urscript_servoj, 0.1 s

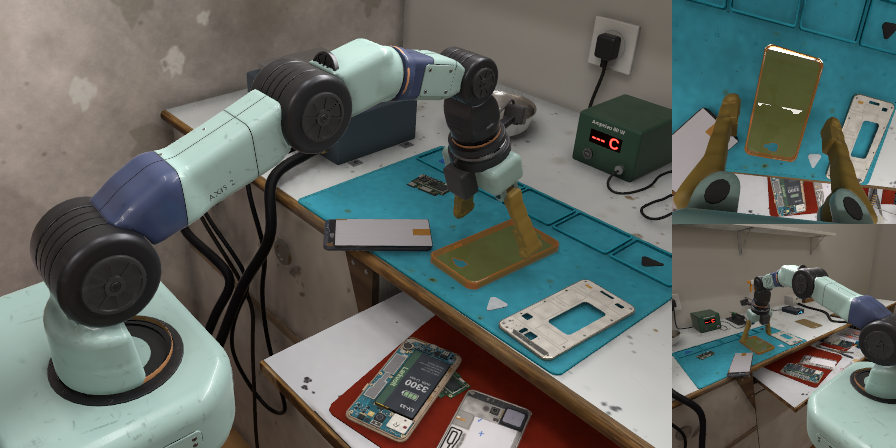R joints 2 59 44 0 57 1, 542 -15 811, 34 -1 -94, -5 -100 0, 100. Torso joints 592. Camera -74 -507 1283, 51 68 -52, 80 -60 -1
servoj([0.0280, 1.0339, 0.7682, -0.0063, 0.9904, 0.0233])
rq_move(0)
set_torso([0.592])

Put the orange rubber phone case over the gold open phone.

servoj([0.0256, 1.1247, 0.6748, -0.0067, 0.9917, 0.0261])
